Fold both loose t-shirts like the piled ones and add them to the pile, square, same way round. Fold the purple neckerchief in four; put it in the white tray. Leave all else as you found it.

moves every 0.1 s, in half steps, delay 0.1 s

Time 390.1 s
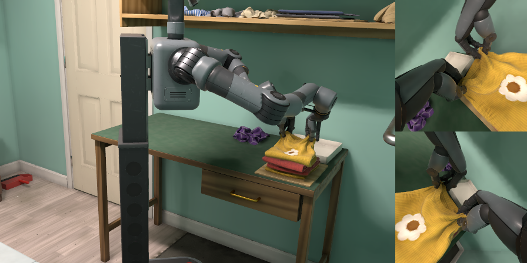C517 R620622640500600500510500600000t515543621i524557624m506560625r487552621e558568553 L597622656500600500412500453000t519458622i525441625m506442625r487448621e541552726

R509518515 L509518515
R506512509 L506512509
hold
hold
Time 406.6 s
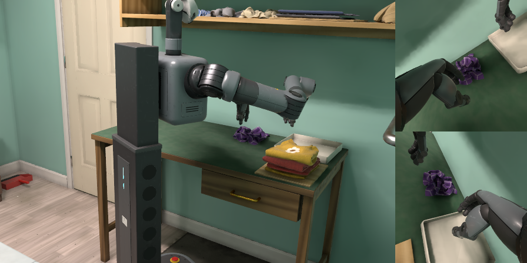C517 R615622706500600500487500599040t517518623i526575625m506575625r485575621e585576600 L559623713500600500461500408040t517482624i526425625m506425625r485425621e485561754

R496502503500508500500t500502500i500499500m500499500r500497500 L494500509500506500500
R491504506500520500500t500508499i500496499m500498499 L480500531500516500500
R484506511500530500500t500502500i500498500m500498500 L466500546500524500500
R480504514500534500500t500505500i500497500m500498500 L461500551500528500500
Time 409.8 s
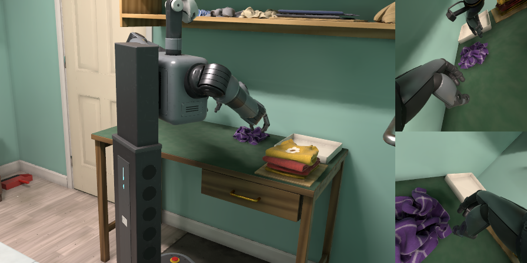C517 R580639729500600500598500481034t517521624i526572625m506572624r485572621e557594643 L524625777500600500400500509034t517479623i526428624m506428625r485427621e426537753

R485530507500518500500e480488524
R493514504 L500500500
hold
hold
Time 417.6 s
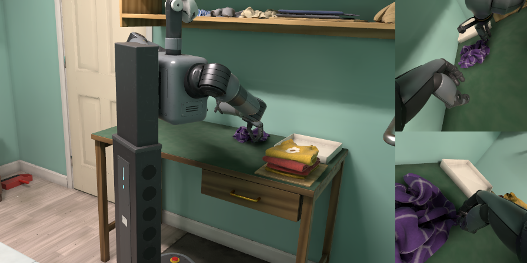C517 R576650725500600500595500469000t517544621i524557625m506557625r487551621e559591643 L524625777500600500400500509034t517479623i526428624m506428625r485427621e426537753

R482494459500492500500r500499500e535502460
R477494456500492500500i499482492m500490495e539490462
R476496454498490500500e531496461
R477498456498490500500e523504461
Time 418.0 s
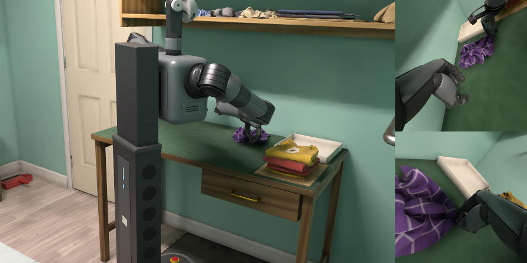C517 R572648716500600501597500475000t517544621i524557625m506557625r487550621e566592634 L524625777500600500400500509034t517479623i526428624m506428625r485427621e426537753

R477498456498492500500
R477496456500492500500
R477496456500490500500
R479498455498490500500
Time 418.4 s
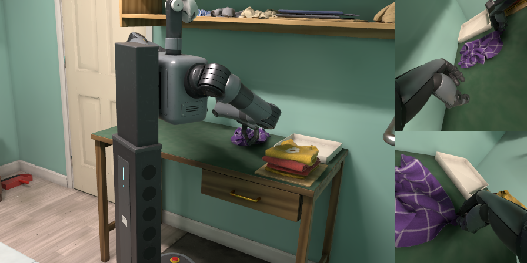C517 R567648706500600501598500482000t517544621i524557625m506557625r487550621e570593626 L524625777500600500400500509034t517479623i526428624m506428625r485427621e426537753

R479498455498490500500
R477496456500492500500
R477496456500492500500e513500465
R476498454498490500500e514496467
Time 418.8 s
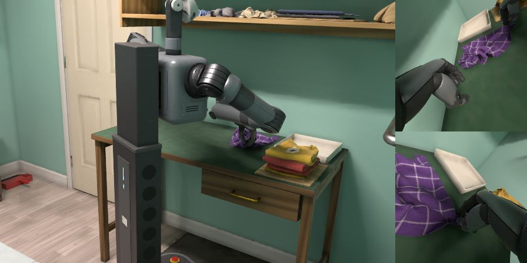C517 R562647697500600500599500489000t517544621i524557625m506557625r487550621e573595617 L524625777500600500400500509034t517479623i526428624m506428625r485427621e426537753

R477496456498490500500
R477496456500492500500
R477498456500492500500
R479498455500490500500
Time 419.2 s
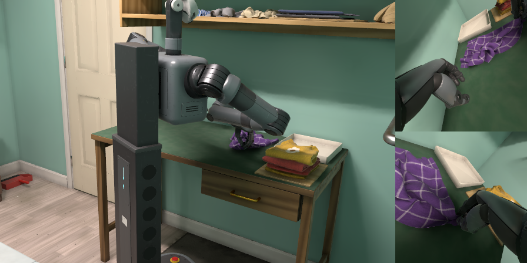C517 R557646687500600500600500496000t517544621i524557625m506557625r487550621e575595609 L524625777500600500400500509034t517479623i526428624m506428625r485427621e426537753

R479498455498490500500
R479496457498492500500
R487498474e505496483
R494500491e504494497
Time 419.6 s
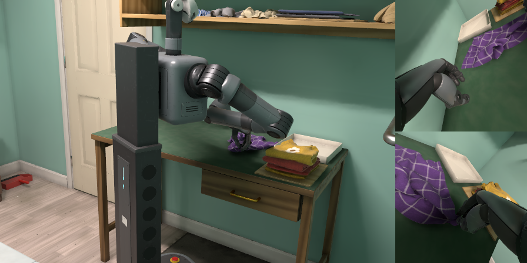C517 R553645678500600500600500503000t516544621i524557625m506557625r487550621e576595602 L524625777500600500400500509034t517479623i526428624m506428625r485427621e426537753

R500500500500500500500
hold
hold
hold
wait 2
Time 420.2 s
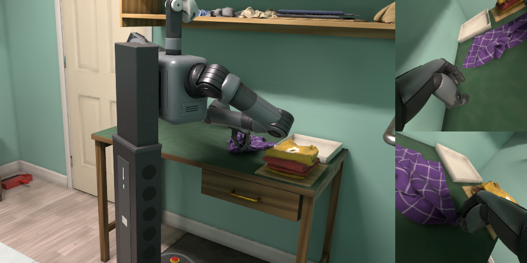C517 R552645678500600500600500503000t516544621i524557625m506557625r487550621e577594601 L524625777500600500400500509034t517479623i526428624m506428625r485427621e426537753

hold
L524510497500486500500
L548520494500470500500
L561524490500464500500
L561522488502462500500
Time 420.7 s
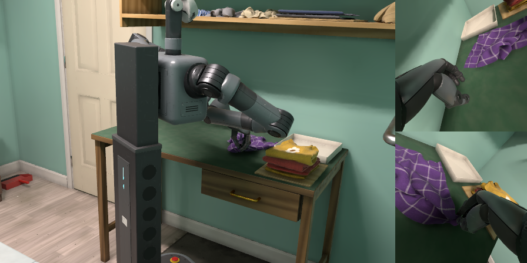C517 R552645678500600500600500503000t516544621i524557625m506557625r487550621e577594601 L529627777499600500400499499034t517479623i526428624m506428625r485428621e429539754

L561522488502462498500
L559522488502462498500e546532517
L559522490500462498500
R500500500 L561522490502464498500
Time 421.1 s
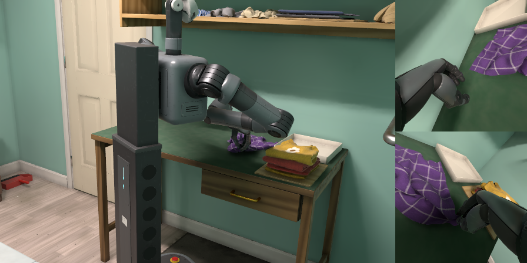C517 R552645678500600500600500503000t516544621i524557625m506557625r487550621e577594601 L541632775499600500404499471034t517479623i526428624m506428625r485428621e438545758

L561524490502464498500
L559522490500462498500
L555522489500462500500
L551522490502466500500
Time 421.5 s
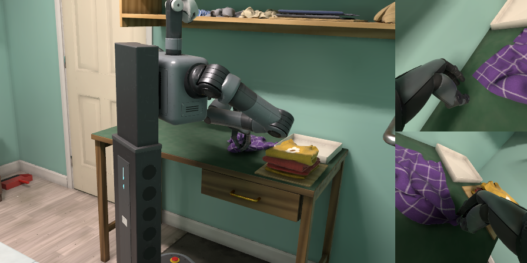C517 R552645678500600500600500503000t516544621i524557625m506557625r487550621e577594601 L554638773500600499416499446034t517479623i526428624m506428625r485428621e450554761

L543524491502480500500
L535524493
L527524494500498500500
L525524495
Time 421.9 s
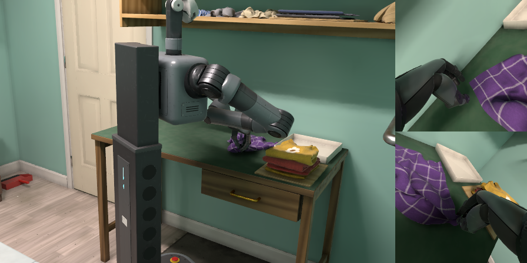C517 R552645678500600500600500503000t516544621i524557625m506557625r487550621e577594601 L564643771499600500425500434034t517479623i526428625m506428625r485428621e461561760

L525524495
L523522493
L513514495
Le504498499
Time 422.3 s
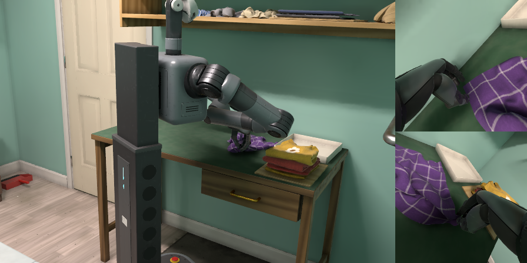C517 R552645678500600500600500503000t516544621i524557625m506557625r487550621e577594601 L569648770499600500426499433034t517479623i526428624m506428625r485428621e467565759

hold
hold
L502508502
L504516501
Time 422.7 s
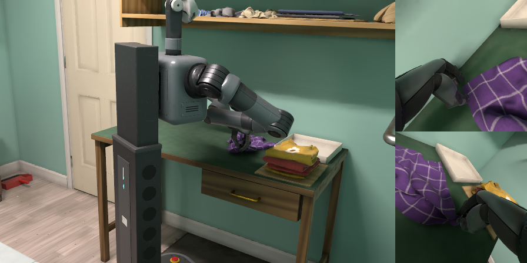C517 R552645678500600500600500503000t516544621i524557625m506557625r487550621e577594601 L570648769500600500426500433034t517479623i526428624m506428625r485428621e467565759

L504518501
L504516501
L504510499
hold
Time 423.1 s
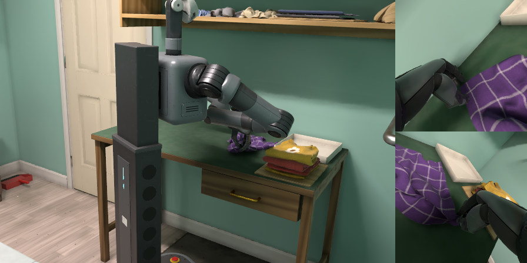C517 R552645678500600500600500503000t516544621i524557625m506557625r487550621e577594601 L571652770499600500426499433034t517479623i526428624m506428625r485428621e469567758

hold
hold
L498504500
L500508500
L500510500
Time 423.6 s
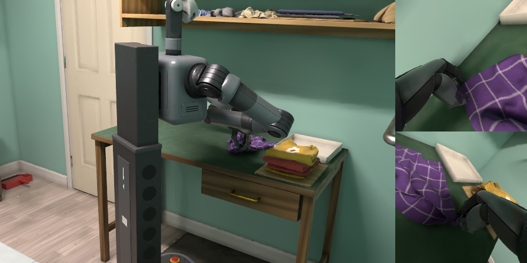C517 R552645678500600500600500503000t516544621i524557625m506557625r487550621e577594601 L571653770500600500426500433034t517479623i526428624m506428625r485428621e469568758

L500510500
hold
hold
L500504498
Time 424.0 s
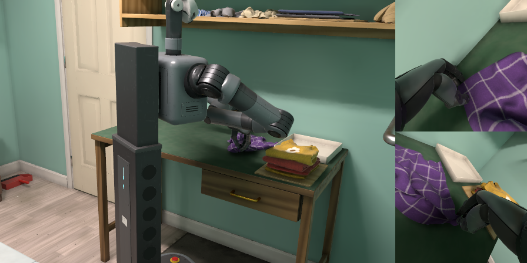C517 R552645678500600500600500503000t516544621i524557625m506557625r487550621e577594601 L571654770500600500426500433034t516479623i526428624m506428625r485428621e469569758

L500506500
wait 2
Lt501497500i500501500m500501499r500505500
Lt501491499i500504499m500503499r501506500
Lt501486498i499507499m500504499
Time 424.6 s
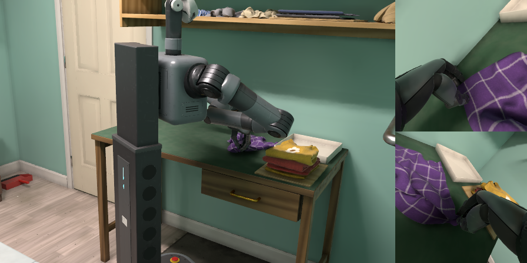C517 R552645678500600500600500503000t516544621i524557625m506557625r487550621e577594601 L571654770500600500426500433034t516479623i526429624m506429624r485430621e470569758

L500506500t502484497i499507499m500504499r500503500
Lt501489497m500504499r500503500
Lt501494499i500504500m500504500r500504500
Lt500500501i500502500m500502500
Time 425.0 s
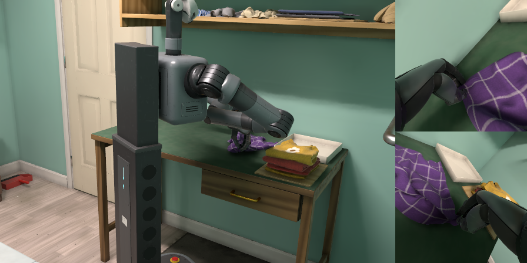C517 R552645678500600500600500503000t516544621i524557625m506557625r487550621e577594601 L571655770500600500426500433013t518464621i525436623m506434623r486435621e470569758

Lt500503501i500501500r500503500
Li500499500r500501500
Lt499505501i500498501m500499501r500498500
Lm500498501r500500499
Lt500499500i500500501m500500501r500501500
Lt500493499i500502500m500502500
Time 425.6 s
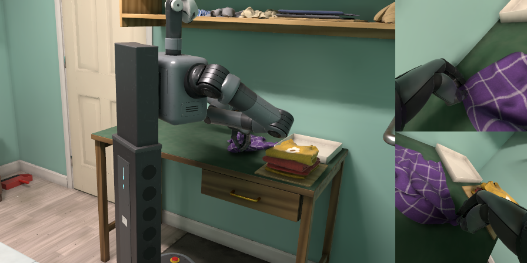C517 R552645678500600500600500503000t516544621i524557625m506557625r487550621e577594601 L571654770500600500426500433017t517468622i525436624m506434624r486437621e469569758

Li500503499
Lt501489497i500506498m500504499r500502500
hold
Lt501489497i499506499m500504499r500502500
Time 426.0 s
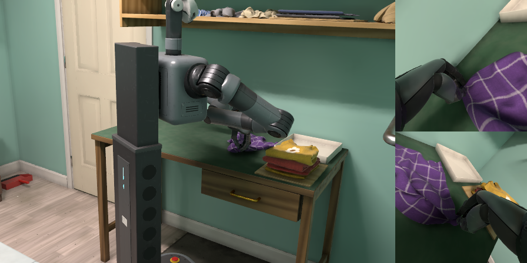C517 R552645678500600500600500503000t516544621i524557625m506557625r487550621e577594601 L571655770500600500426500433004t518459620i525440623m506437624r486439621e469569758

Lt501493498
Lt502487494i499509497m500505498r500502500
Lt501488495m500504499r500502500
Lt502486494i499511496m500504499r500502500
Lt502486494m500504499
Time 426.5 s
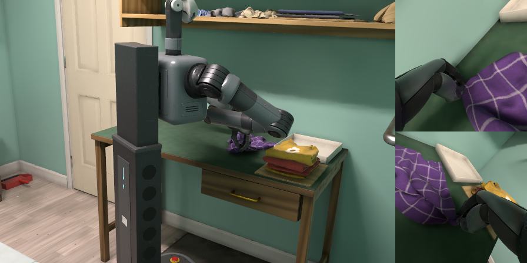C517 R552645678500600500600500503000t516544621i524557625m506557625r487550621e577594601 L571655770500600500426500433000t518454619i525442623m506442623r486442621e470569758

Lt502484492i499513495m500505498r500502500
Lt503483492i499514495m500505498
hold
hold
Li499515494m500506498r500501500
Lt503483491
Lr500501500
Li499516494
hold
Lt503482491
Lm500506498r500501500
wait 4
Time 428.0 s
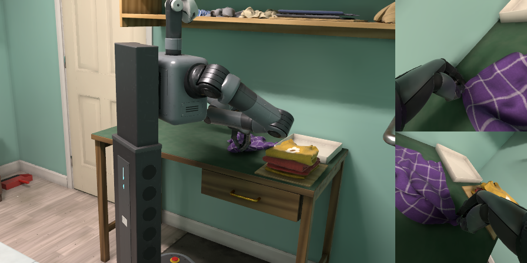C517 R552645678500600500600500503000t516544621i524557625m506557625r487550621e577594601 L571654770500600500426500433000t517453620i525442624m506443623r487446621e469569758

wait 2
R500502500t504521490i499483493m500491496r500501500 L496500501
Rt502509496i499493496m500498498r499507501 L496494501
R498502498t501489501i501507499m500509499r498517501 L496488501i499516494
R497502496t500478503i501515500m500512500r498519500 L496484501
Rt500476503i501516500m500514500r499514499 L495484503
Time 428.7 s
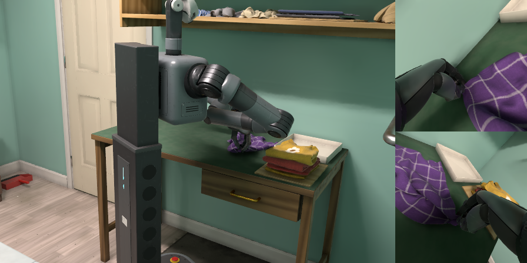C517 R552646678500600500600500503000t517543620i525558624m506559624r486558622e577594601 L570653770499600500426500433000t517453620i525442624m506443623r487446621e469568758

R500502498t500485502i501510501m500508501r499507499 L496486501t504481491m500507497r500501500
R500504498t500495500i500503500 L498486500i499516493
L496486501
R500500498i500499500 L493484504i499517493
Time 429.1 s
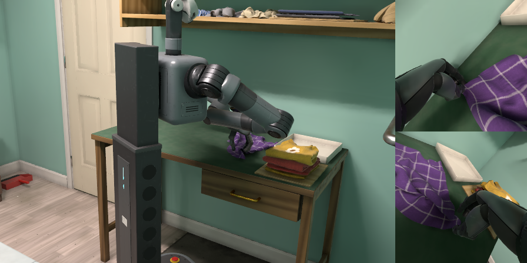C517 R552646677500600500600500503035t517521624i526573625m506572625r485572621e577594601 L570650770500600500426500433000t516453620i524442624m506443624r487447621e467567759

R500494498 L489482504t504481490r500501500e489482504
R500486498500496500500 L483478505500498500500e485480505
R502480500500492500500 L475476507500496500500e473478506
R504474501500490500500 L469474510500496500500e471478506
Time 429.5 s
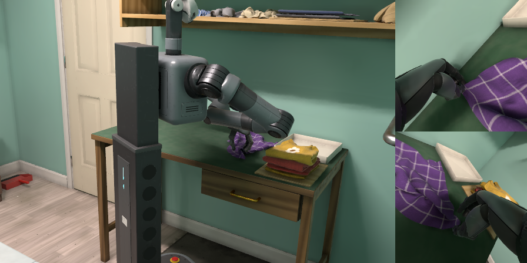C517 R552645677500600500600500504034t517521623i526572625m506572625r485572621e577594600 L567646771500600500426500433000t516452620i524442624m506443624r487448621e465563760

R506470501500490500500 L465470511500496500500
R506470501500490500500 L465470511500496500500
R506470501500490500500 L467470511500496500500
R506470501500492500500 L465470511500496500500
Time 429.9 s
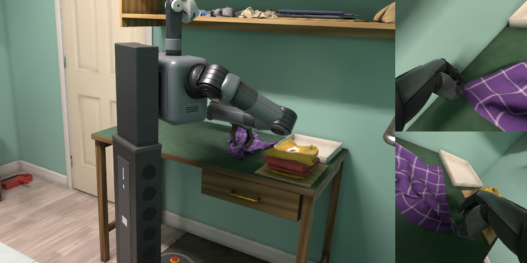C517 R553639677500600500599500511034t517521623i526572625m506572625r485572621e579591599 L560640773500600500428500431000t516452620i524442624m506443624r487448621e457559761

R507470503500492500500 L465470511500494500500
R507472505500490500500e509476496 L464474511
R509474506500490500500 L462478514498496500500
R515476511500484500500 L458484515498494500500
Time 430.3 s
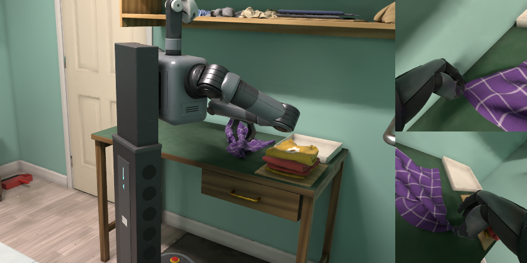C517 R555633678500600500598500518034t517521623i526572625m506572625r485572621e581587598 L553634776500600500430500428000t516452620i524442624m506443624r487448621e450554761

R520482516500480500500 L454492515500494502500
R523486522500478500500 L452498516500496502500
R525486524500476498500 L450500516500496500500
R526486525500476500500 L450502516500496500500
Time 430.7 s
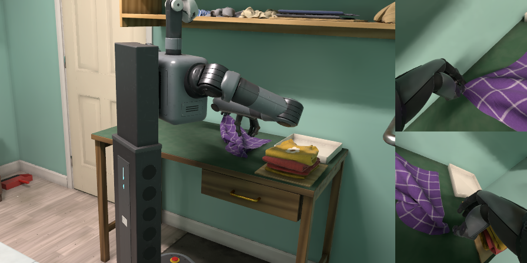C517 R559629681500600500595500531034t517521623i526572625m506572625r485572621e583582596 L543632779500600500433500426000t516452620i524442624m506443624r487448621e442550760

R523488524500478500500 L450502516500496500500
R523488524502478500500 L450502516500494500500
R526488525502476500500e507474493 L450504516500494500500
R524490526500476500500e509472492 L450506516500496500500
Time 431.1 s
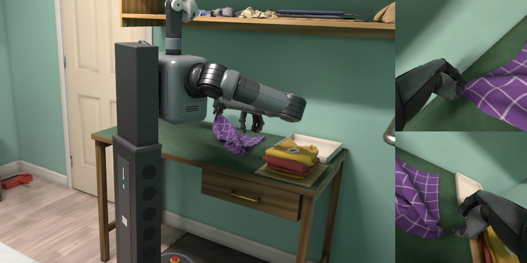C517 R564626686500600500588500547034t517521623i526572625m506572625r485572621e585577594 L532632782500600500436500423000t516452620i524442624m506443624r487448621e433547757

R522492526500476500500 L450508516500496500500
R520496529500478500500 L452512516500496500500
R517498533500478500500 L456518515498494500500
R513502536502476500500 L458522515
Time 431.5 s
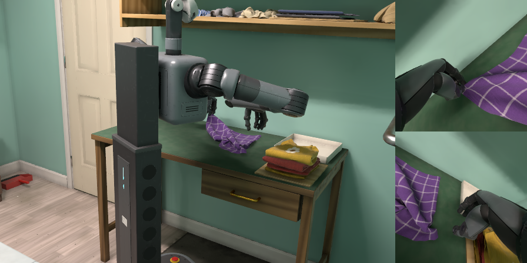C517 R569625692500600499578500562034t517521623i526572625m506572625r485572621e586572593 L522634786500600500438500421000t516452620i524442624m506443624r487448621e427544754

R513504536502476500500 L458526515500496502500
R513504534500478500500 L460526512502496500500
R513502534500478500500 L460524512500494500500
R511504536500476500500 L458524513500494500500
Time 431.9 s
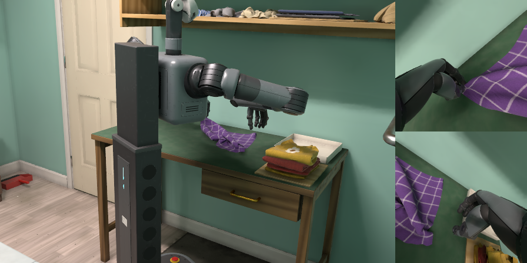C517 R572626700500600499567500575034t517521623i526572625m506572625r485572621e587571595 L513639789500600500441500419000t516452620i524442624m506443624r487448621e423543753

R511504536502476500500 L460526512500496500500
R511504536502478500500 L458528515500496500500
R513502532500480500500 L462524514500496500500
R508502521500486500500 L475514507
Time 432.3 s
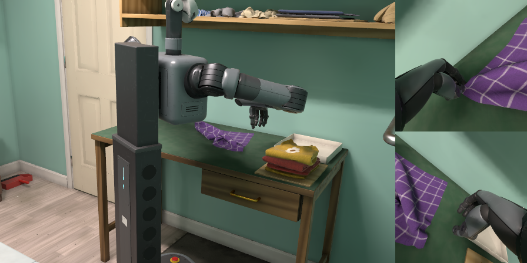C517 R574626708500600500553500585034t517521623i526572625m506572625r485572621e587570599 L504645791500600500444500417000t516452620i524442624m506443624r487448621e421542751

L490504502500498500500
hold
hold
hold
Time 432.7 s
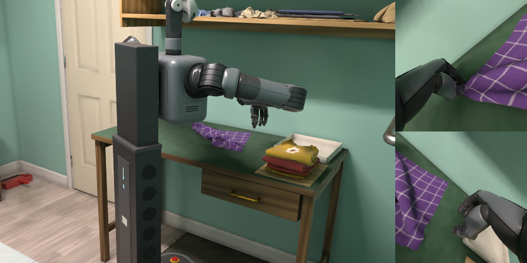C517 R575627711500600500547500588034t517521623i526572625m506572625r485572621e587570601 L501647793500600500445500416000t516452620i524442624m506443624r487448621e420542751

L502500500
L504500499
R498500500 L506500499500502500500 B500500503
R496500503 L506500499 B500500505
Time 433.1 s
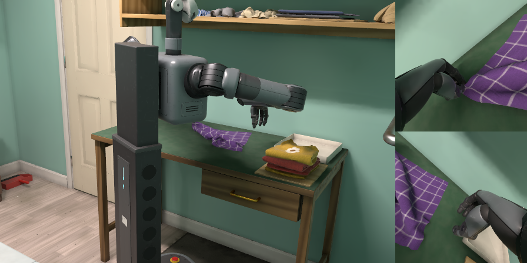C517 R575627711500600500547500588034t517521623i526572625m506572625r485572621e587570600 L501647792500600500445500416000t516452620i524442624m506443624r487448621e420542751

R493500507500498500500 L506498499 B500500508
R494500509 L508498498 B500500510
R494500509500498500500 L514500497500502500500 B500500513
R493500507500498500500e501494506 L520500496500504500500 B500500514
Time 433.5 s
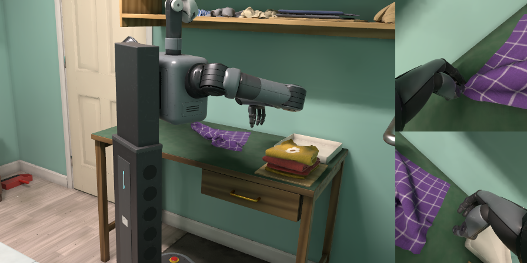C517 R572627715500600500544500590034t517521623i526572625m506572625r485572621e587570604 L499647793500600500446500416000t517452620i524442624m506443624r487448621e418543751

R493498505500498500500 L524500495500504500500 B500500515
R495498505500498500500 L529500494500506500500 B500500516
R497500505 L533500493500506500500 B500500518
R497500505500498500500 L535498493502506500500 B500500520
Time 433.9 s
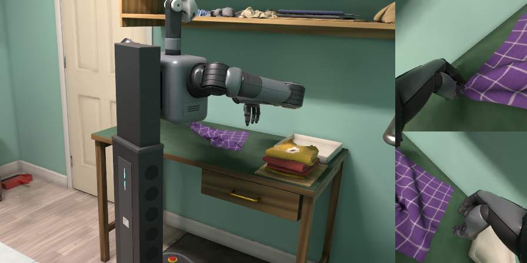C517 R567627721500600500539500592034t517521623i526572625m506572625r485572621e588570611 L497647793500600500447500415000t517452620i524442624m506443624r487448621e415545750

R495500503 L539500492500506500500 B500500521
R495500503 L541500492500508500500e523508514 B500500522
R496500503 L545500491500508500500 B500500523
R498500502500498500500 L549498490500508500500 B500500524
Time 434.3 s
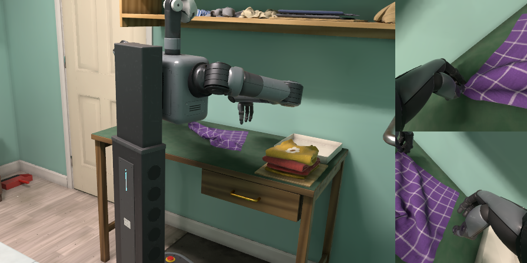C517 R560627728500600500532500595034t517521623i526572625m506572625r485572621e589570620 L496647794500600500448500415000t517452620i524442624m506443624r487448621e412547749

R496500503 L551500490500508500500 B500500524
L553498489502510500500 B500500524
L553498489500510500500 B500500524
R500500500 L555500489500510500500 B500500524
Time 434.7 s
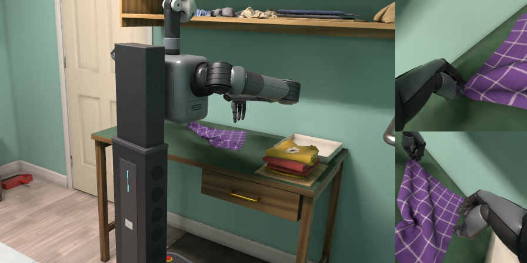C517 R552627735500600500524500597034t517521623i526572625m506572625r485572621e589570629 L495647794500600500448500414000t517452620i524442624m506443624r487448621e409551749

L555500489500510500500 B500500524
L553500489500510500500 B500500524
L553498489500510500500 B500500523
R502500498 L551500488500508500500 B500500522
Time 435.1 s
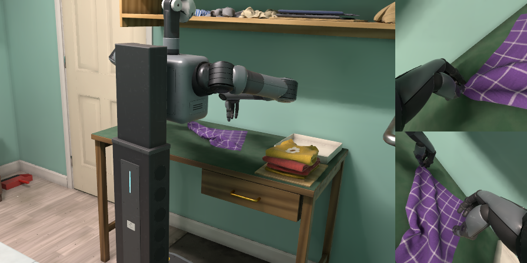C517 R545627741500600500517500598034t517521623i526572625m506572625r485572621e589570638 L495647794500600500448499415000t517452620i524442624m506443624r487448621e407554748

R504500497 L553498489502508500500 B500500521
R504500497 L551498490502508500500e534508516 B500500520
R504500497500502500500 L547500491500508500500 B500500518
R505498497 L545500491500508498500 B500500517
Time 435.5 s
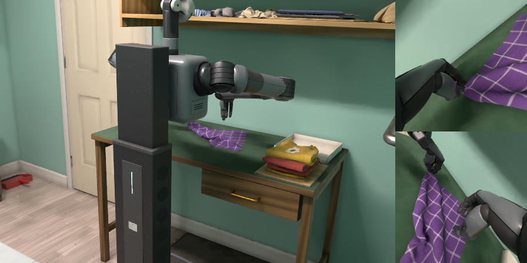C517 R538627745500600500511500599034t517521623i526572625m506572625r485572621e588570645 L496647794499600500448500414000t517452620i524442624m506443624r487448621e406557747

R505498497 L541498492500508498500 B500500516
R504500497 L539498492500508500500 B500500515
R505500497500502500500 L535500493500506500500 B500500512
R507500495 L531500494500506500500 B500500510
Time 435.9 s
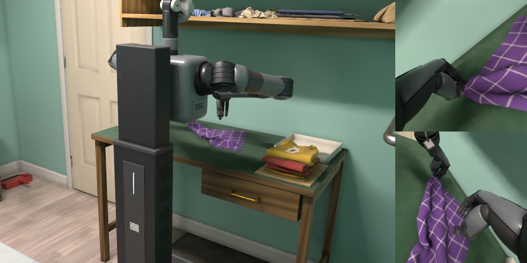C517 R534627748500600500507500600034t517521623i526572625m506572625r485572621e588570650 L497647793500600500447500415000t517452620i524442624m506443624r487448621e406559746

R509500494500502500500 L529500494500506500500 B500500508
R507500495 L525498495 B500500506
R505500495500502500500 L519500494500502500500 B500500504
R507500496 L514500497500502500500
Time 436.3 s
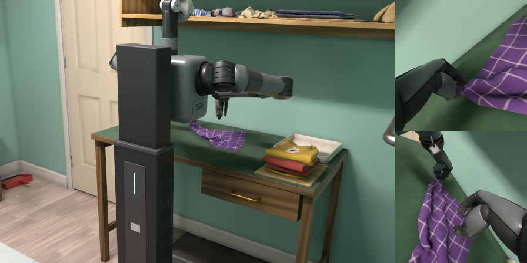C517 R533627748500600500507500600034t517521623i526572625m506572625r485572621e588570652 L499647793500600500446500416000t516452620i524442624m506443624r487448621e407560746

R507500496500502500500 L512500498500502500500
R507500496 L509500496500502500500
R505500497500502500500 L507500496
hold
